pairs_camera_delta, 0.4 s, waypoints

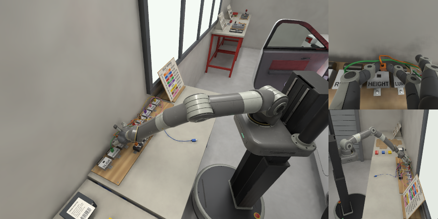R -312 186 1109, -60 18 78, 47 -71 53, 13, tips 0 -20 175, 30 94 176, 0 16 176, -30 95 176. Base. Camera 951, -1 -76 -65

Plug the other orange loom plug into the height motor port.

position x=+1 y=+8 z=-13 rotation rx=-5.1 ry=-1.2 rz=+5.2 grip=-13 thumb thumb_x=+0 thumb_y=+11 thumb_z=-4 index index_x=+0 index_y=+0 index_z=+0 middle middle_x=+0 middle_y=-17 middle_z=-7 ring ring_x=+0 ring_y=-1 ring_z=+1 | base forward=+0 left=+0 turn_left=+0.0
